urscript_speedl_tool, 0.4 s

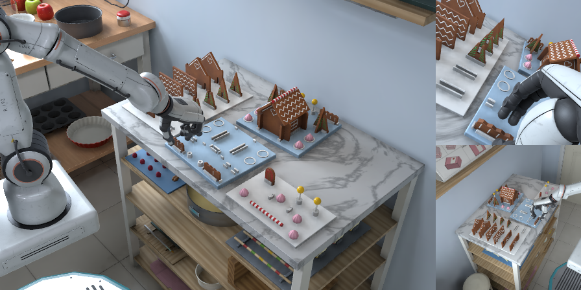R -113 964 1304, -8 99 14, 76 -3 65, 33, tips 22 39 176, 34 93 178, 9 94 178, -14 57 93, -30 56 84. Base. Camera 1031, 1 61 79, 100 -1 0

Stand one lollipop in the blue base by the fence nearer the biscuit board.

speedl(in_tool([-0.157, 0.049, -0.068, 0.01, -0.15, 0.00]), a=5)
rq_move(194)
set_thumb([0.000, 0.000, 0.000])
set_index([0.000, 0.000, 0.000])
set_middle([0.000, 0.000, 0.000])
set_ring([0.000, 0.000, 0.000])
set_little([-0.001, -0.003, 0.002])
set_base([0.000, 0.000, 0.000])
